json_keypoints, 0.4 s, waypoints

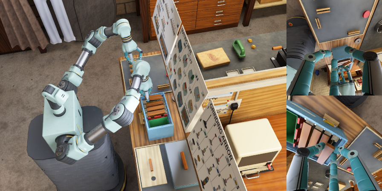R 513 80 173, 6 -1 -100, -2 100 -1, 16, tips 0 -35 149, 7 1 145, -6 1 146. L 478 300 229, 15 -34 -93, 93 38 1, 34, tips 0 40 146, 15 -9 146, -15 -9 147. Base. Camera 414 -936 1527, 5 60 -80, 98 -16 -7
{"right": {"points": [505.4, 81.3, 292.8, 513.1, 61.9, 173.2, 512.3, 98.2, 172.8], "thumb": [0.0, -35.3, 148.9], "index": [7.0, 0.7, 145.4], "middle": [-6.0, 1.1, 145.7]}, "left": {"points": [460.3, 340.8, 340.8, 502.9, 310.4, 229.5, 452.5, 289.9, 229.1], "thumb": [0.0, 39.9, 146.4], "index": [15.4, -9.1, 146.3], "middle": [-15.3, -9.1, 146.7]}, "base": [0.0, 0.0, 0.000]}

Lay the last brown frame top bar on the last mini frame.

{"right": {"points": [507.0, 90.3, 287.4, 515.2, 78.8, 167.8, 514.8, 100.3, 167.6], "thumb": [0.0, -24.3, 146.5], "index": [1.2, -7.0, 140.3], "middle": [0.1, -7.0, 140.4]}, "left": {"points": [460.3, 339.6, 341.2, 502.9, 309.3, 229.8, 452.6, 288.8, 229.4], "thumb": [0.0, 40.5, 146.4], "index": [15.6, -9.0, 146.3], "middle": [-15.5, -9.2, 146.7]}}
